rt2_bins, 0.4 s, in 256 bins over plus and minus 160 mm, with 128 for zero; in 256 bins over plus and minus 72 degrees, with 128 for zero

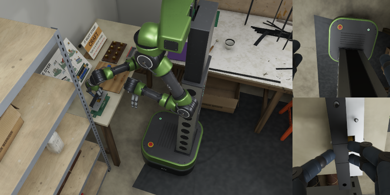R 505 195 885, -1 0 -100, -100 -1 1, 17, tips 0 -17 144, 12 17 146, -12 17 146. L 222 132 902, 0 0 -100, 0 -100 0, 125, tips 0 71 145, 12 -71 147, -12 -70 147. Base. Camera -238 1089 2369, 23 -54 -81, -94 -34 -4

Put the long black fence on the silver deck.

0 128 128 126 128 128 128 250 128 128 128 128 128 128 128 128 128 128 128 128 128 128 128 3 128 128 128 128 128 128 128 128 128 128 128 128
